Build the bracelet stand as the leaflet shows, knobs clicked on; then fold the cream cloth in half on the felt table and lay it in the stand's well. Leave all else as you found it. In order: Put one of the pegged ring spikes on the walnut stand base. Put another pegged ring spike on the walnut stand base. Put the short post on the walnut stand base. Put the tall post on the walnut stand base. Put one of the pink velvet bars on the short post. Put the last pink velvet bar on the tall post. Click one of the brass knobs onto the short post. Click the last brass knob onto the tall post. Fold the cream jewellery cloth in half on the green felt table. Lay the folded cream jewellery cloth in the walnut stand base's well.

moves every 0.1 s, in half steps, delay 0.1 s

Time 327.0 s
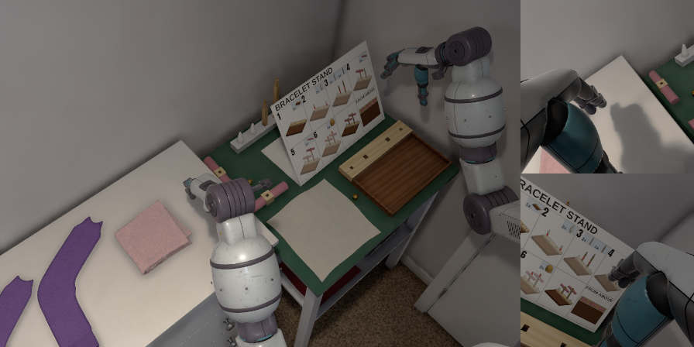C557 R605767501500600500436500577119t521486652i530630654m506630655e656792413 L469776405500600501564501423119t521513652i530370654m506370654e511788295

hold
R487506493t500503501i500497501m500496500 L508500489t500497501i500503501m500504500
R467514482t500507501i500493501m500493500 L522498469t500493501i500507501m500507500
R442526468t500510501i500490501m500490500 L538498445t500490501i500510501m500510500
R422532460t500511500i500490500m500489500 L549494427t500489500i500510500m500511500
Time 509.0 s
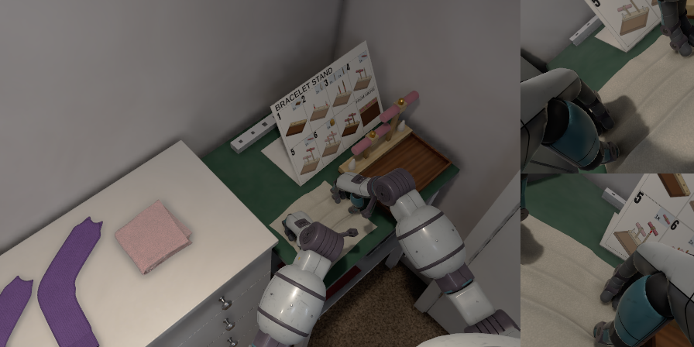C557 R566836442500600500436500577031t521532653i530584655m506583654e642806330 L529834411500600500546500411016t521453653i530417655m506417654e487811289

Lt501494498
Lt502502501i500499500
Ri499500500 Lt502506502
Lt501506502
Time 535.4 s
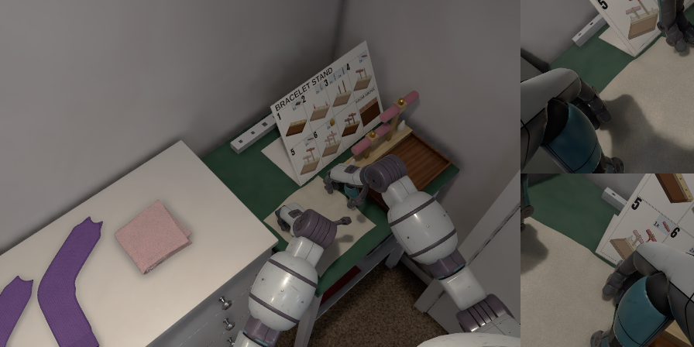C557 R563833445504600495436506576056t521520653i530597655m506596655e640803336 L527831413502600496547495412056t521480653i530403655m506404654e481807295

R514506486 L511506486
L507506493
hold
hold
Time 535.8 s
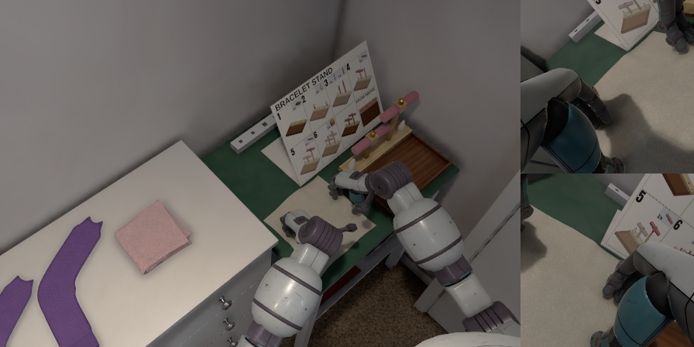C557 R566834442504600495436506576056t521520653i530596655m506596655e641804334 L529832410502600495547495412056t521480653i530404655m506404654e481807294

hold
hold
R501502499
hold
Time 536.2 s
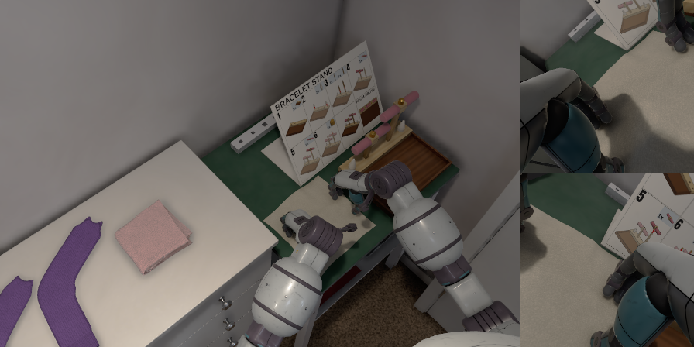C557 R565834442504600495436507576056t521520653i530596655m506596655e641804335 L529833410502600495547495412056t521480653i530404655m506404654e482807294

hold
R500502500
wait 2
R500508500 L500506500
R500512500 L500510500
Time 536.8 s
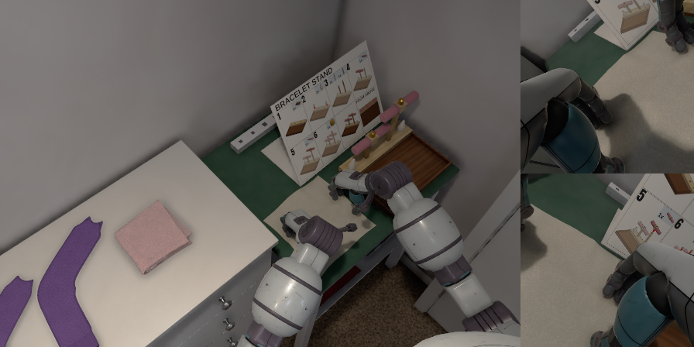C557 R566834442504600495436507576056t521520653i530596655m506596655e641804334 L529833410502600495547495412056t521480653i530404655m506404654e482807294

hold
R500506500
hold
hold
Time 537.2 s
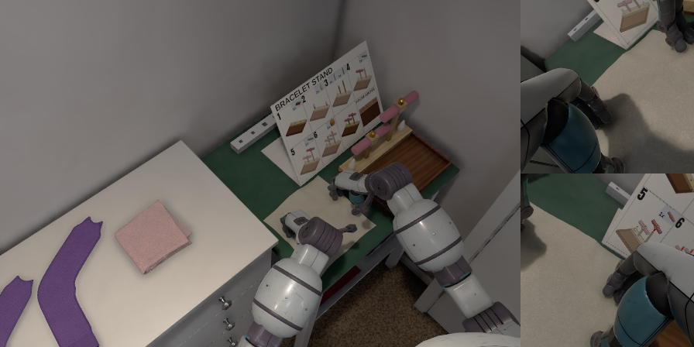C557 R565835442504600495436506576056t521520653i530596655m506596654e641804334 L529834410502600495547495412056t521480653i530404655m506404654e482807294

Rt501510500i501496501m499496501
Rt501509501
Rt501509501i501496501m499496502
Rt501509500i501496501m500496501
Rt501511500i501496501m500496501 Li501500500
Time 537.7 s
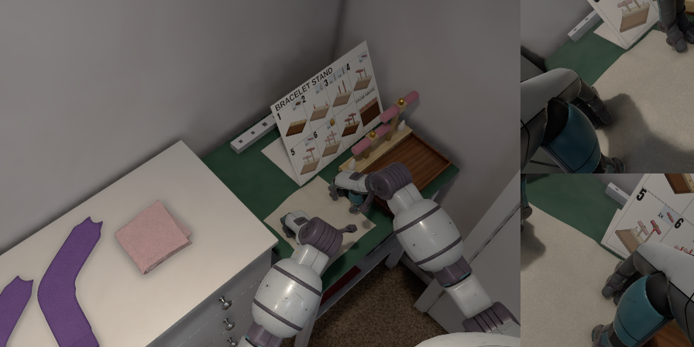C557 R565835442503600496436506576042t523531654i530594656m505592656e641804334 L529834410502600496547495412056t521480653i530404655m506404654e482807293

Rt501511499i501496501m500496501
Rt501509499m500496501
Ri500495501m500495501
Ri500494500
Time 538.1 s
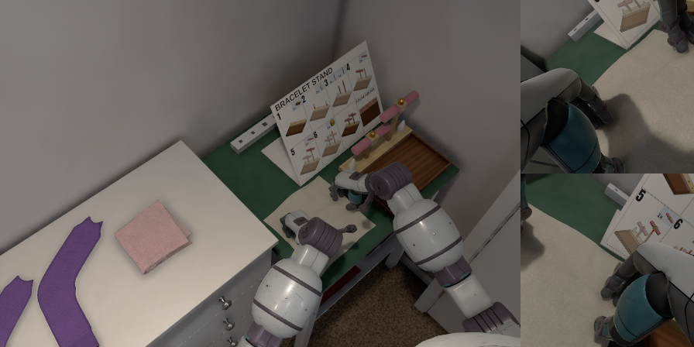C557 R565835442503600496436505576028t524542653i531591657m505589657e641804334 L529834410502600496547495412056t521480653i530404654m506404654e482807293

Rt500501500i500493499 Li500501500
Ri500492499m500495501
Ri500493499
Ri499494499m500495500
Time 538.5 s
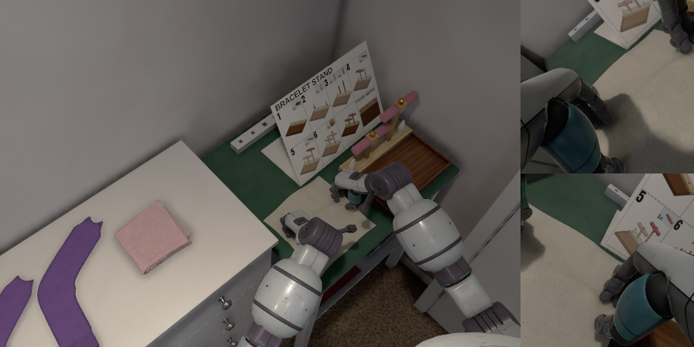C557 R565834443504600496436505576022t524543653i531582656m505588659e641804334 L529834410502600496547495412056t521480653i530404654m506404654e482807293

Ri499494499 Lt501491500i500499500m500504501
Ri499494499 Lt500492501i500505501m499504502
Ri500495500 Lt500492501i500504501m499504501
Ri500495499 Lt501492500m499504501
